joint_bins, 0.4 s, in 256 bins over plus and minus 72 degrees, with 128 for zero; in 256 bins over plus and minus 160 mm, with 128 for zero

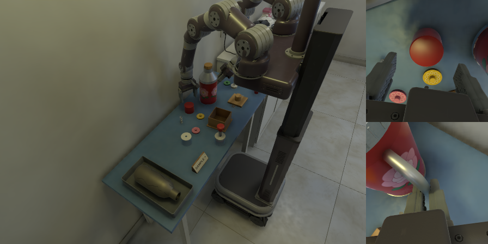R joints 23 72 52 67 -58 -50 -14, 396 -176 97, 50 49 -71, 70 -71 0, 11. L joints -17 68 40 53 1 19 -12, 455 69 109, 0 -1 -100, -47 -88 0, 84. Torso joints 936. Base. Camera -191 932 982, 45 -55 -71, -82 -57 -8

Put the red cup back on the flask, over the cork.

128 128 128 128 128 128 128 0 128 144 123 117 128 128 128 229 128 128 128 128
